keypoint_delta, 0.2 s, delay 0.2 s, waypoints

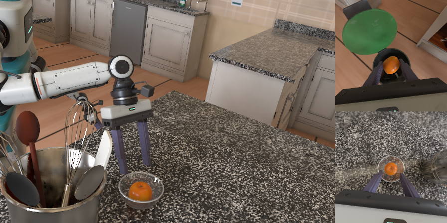R -12 508 688, 27 91 -30, -75 0 -66, 64. L -242 1011 1646, 49 86 13, 27 -1 -96, 60. Camera 1527, 6 44 89, 99 -14 0

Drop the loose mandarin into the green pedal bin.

R500500500500500500500500500 L499504502507499478497499521
